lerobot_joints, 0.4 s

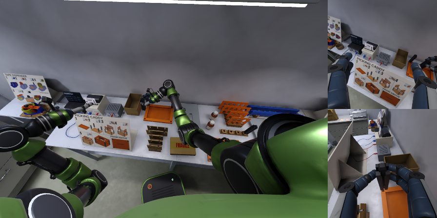R joints -3 30 73 68 -109 26, 666 9 280, 38 76 -53, 90 -43 3, 19, tips 0 -18 144, 12 19 146, -12 19 146. L joints 36 15 140 71 -108 86, 524 334 488, 84 0 -54, 0 -100 0, 126, tips 0 75 145, 12 -74 147, -12 -74 147. Torso joints 776. Base. Camera 105 -16 922, 57 -14 -81, -24 -97 0
{"right_j1.pos": -2.9, "right_j2.pos": 29.9, "right_j3.pos": 73.2, "right_j4.pos": 67.6, "right_j5.pos": -109.2, "right_j6.pos": 26.2, "right_grip.pos": 15, "right_thumb_x.pos": 0.0, "right_thumb_y.pos": -17.7, "right_thumb_z.pos": 144.1, "right_index_x.pos": 11.5, "right_index_y.pos": 18.5, "right_index_z.pos": 146.2, "right_middle_x.pos": -11.5, "right_middle_y.pos": 18.5, "right_middle_z.pos": 146.0, "left_j1.pos": 35.9, "left_j2.pos": 14.8, "left_j3.pos": 140.2, "left_j4.pos": 71.2, "left_j5.pos": -108.1, "left_j6.pos": 86.0, "left_grip.pos": 100, "left_thumb_x.pos": 0.0, "left_thumb_y.pos": 75.2, "left_thumb_z.pos": 145.4, "left_index_x.pos": 11.5, "left_index_y.pos": -74.1, "left_index_z.pos": 146.5, "left_middle_x.pos": -11.5, "left_middle_y.pos": -74.1, "left_middle_z.pos": 146.5, "t1.pos": 775.6, "forward.pos": 0.0, "left.pos": 0.0, "turn_left.pos": 0.0}

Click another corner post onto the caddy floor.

{"right_j1.pos": -4.4, "right_j2.pos": 31.2, "right_j3.pos": 55.1, "right_j4.pos": 63.2, "right_j5.pos": -102.2, "right_j6.pos": 10.4, "right_grip.pos": 3, "right_thumb_x.pos": 0.0, "right_thumb_y.pos": 13.6, "right_thumb_z.pos": 127.8, "right_index_x.pos": 11.5, "right_index_y.pos": -11.2, "right_index_z.pos": 131.3, "right_middle_x.pos": -11.5, "right_middle_y.pos": -10.2, "right_middle_z.pos": 132.2, "left_j1.pos": 35.9, "left_j2.pos": 14.8, "left_j3.pos": 140.2, "left_j4.pos": 71.3, "left_j5.pos": -108.1, "left_j6.pos": 86.0, "left_grip.pos": 100, "left_thumb_x.pos": 0.0, "left_thumb_y.pos": 75.2, "left_thumb_z.pos": 145.4, "left_index_x.pos": 11.5, "left_index_y.pos": -74.1, "left_index_z.pos": 146.5, "left_middle_x.pos": -11.5, "left_middle_y.pos": -74.1, "left_middle_z.pos": 146.5, "t1.pos": 775.6, "forward.pos": 0.1, "left.pos": 0.0, "turn_left.pos": 0.0}
